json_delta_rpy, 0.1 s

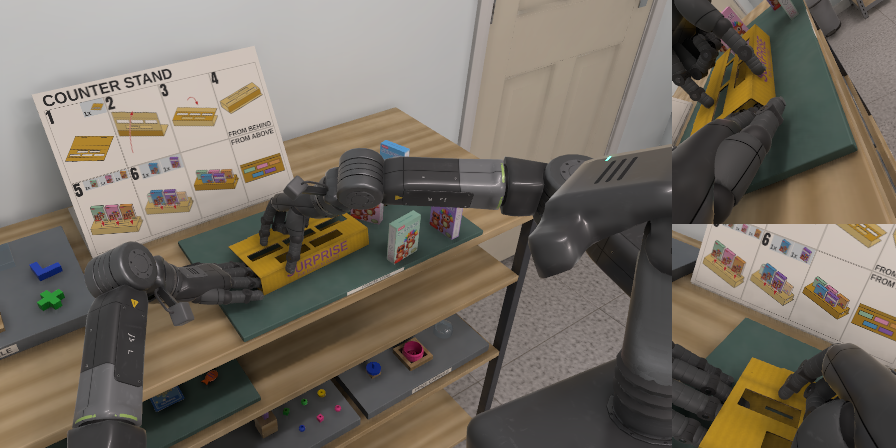R 641 163 56, -2 38 -92, 97 22 7, 48, tips 14 -1 126, 16 79 127, 7 45 63, -10 42 56, -22 42 51. L 582 282 -15, 5 -12 -99, -39 91 -13, 31, tips 55 -104 75, 27 -143 97, 4 -155 100, -18 -144 98, -39 -121 88. Base. Camera -110 377 697, 73 -32 -60, -40 -92 0

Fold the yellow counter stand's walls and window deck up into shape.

{"right": {"position": {"x": -0.5, "y": -0.2, "z": -1.9}, "rotation": {"roll": -0.4, "pitch": 1.5, "yaw": 0.0}, "grip": 0.51, "index": {"index_x": 0.0, "index_y": 3.4, "index_z": -1.1}}, "left": {"grip": 0.17, "middle": {"middle_x": -0.3, "middle_y": -1.0, "middle_z": -1.0}}}
